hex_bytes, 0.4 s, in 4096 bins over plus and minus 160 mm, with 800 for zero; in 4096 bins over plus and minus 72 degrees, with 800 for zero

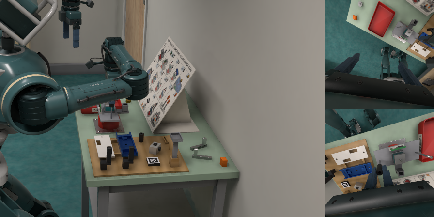R -136 791 1794, 0 100 0, -20 0 98, 16. L -312 619 1947, -1 100 0, 45 0 -89, 110. Base. Camera 930, 3 41 91, 100 -7 0

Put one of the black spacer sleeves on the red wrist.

80180287E800800800FFF800800800800800800000800800800
